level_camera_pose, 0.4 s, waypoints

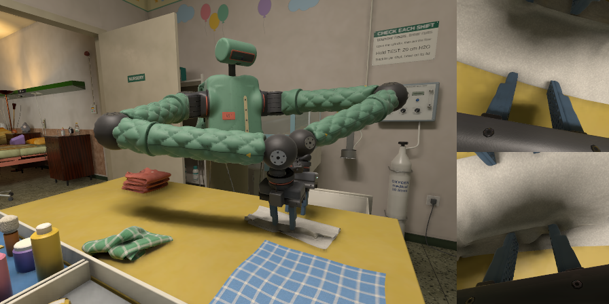R 147 295 600, 11 98 17, 83 0 -55, 39. L 202 294 683, -11 98 -18, -83 0 55, 38. Base. Camera 1143, 0 16 99, 100 2 0
R537574400511598517583500445039 L551574421489598482417500555038 B500500500

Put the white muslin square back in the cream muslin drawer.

R537577400512598517582499443039 L550577420488598483418500557038
